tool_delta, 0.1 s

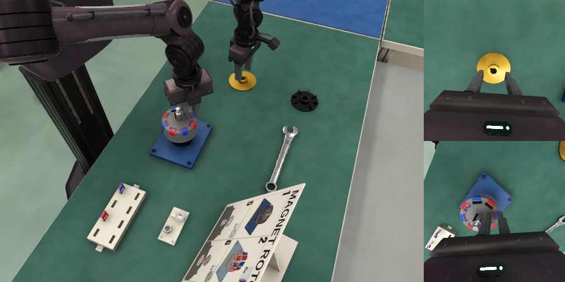R -65 698 577, 0 100 0, 92 0 39, 15. L 90 766 800, 0 100 0, -57 0 -82, 48. Base. Camera 812, -1 82 57, 100 1 0

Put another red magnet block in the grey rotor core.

R484500489500500500500 L500500500 B500500500
